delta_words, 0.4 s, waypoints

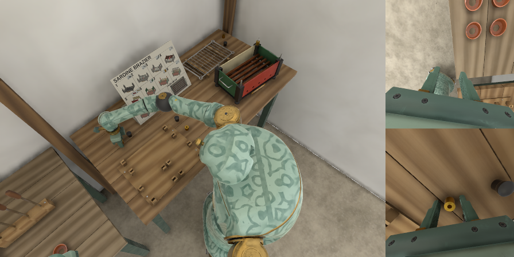R -433 1098 596, 0 100 -1, -27 1 96, 44. L -406 916 -9, 0 100 0, -44 0 90, 44. Base. Camera 1912, -3 85 52, 100 4 0

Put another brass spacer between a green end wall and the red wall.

R right 1 tipaway 0 close 44 L right 0 tipaway 0 B500500500
